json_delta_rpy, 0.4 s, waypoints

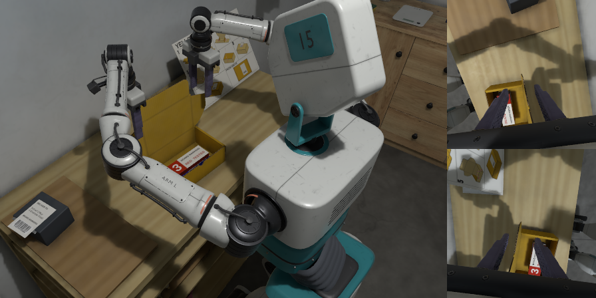R 577 -144 240, 6 0 -100, -100 0 -6, 60. L 580 151 240, 4 1 -100, 100 -1 4, 60. Base. Camera -229 599 1025, 49 -52 -70, -73 -69 0

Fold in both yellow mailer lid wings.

{"right": {"position": {"x": 5.8, "y": -1.2, "z": -42.7}, "rotation": {"roll": -0.1, "pitch": 1.1, "yaw": -0.3}, "grip": 0.18}, "left": {"position": {"x": 5.1, "y": -2.2, "z": -42.4}, "rotation": {"roll": 0.0, "pitch": 1.1, "yaw": 0.1}, "grip": 0.00}, "base": {"forward": 0.1, "left": 0.0, "turn_left": 0.0}}
